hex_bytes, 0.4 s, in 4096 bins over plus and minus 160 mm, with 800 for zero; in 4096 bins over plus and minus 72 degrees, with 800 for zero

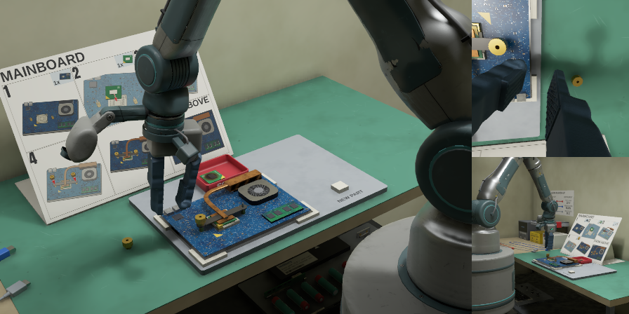R -161 625 954, -14 99 -5, -93 -14 -33, 27. Camera 710, -3 49 87, 100 5 0

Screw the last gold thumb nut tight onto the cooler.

7889FD8508168AF2F0A99
